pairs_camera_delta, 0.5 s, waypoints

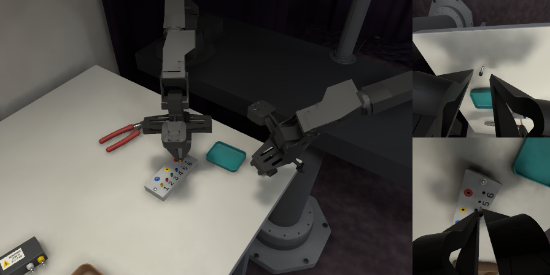R -62 47 762, 1 84 55, 100 -2 1, 5. L 144 72 763, -20 48 85, -80 43 -43, 27. Camera 1433, -1 -70 -71

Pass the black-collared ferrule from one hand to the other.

R: position x=-1 y=+1 z=+5 rotation rx=+0.1 ry=-0.1 rz=+0.3 grip=-5 | L: position x=-3 y=+5 z=+6 rotation rx=+0.1 ry=+0.1 rz=-0.5 grip=-9
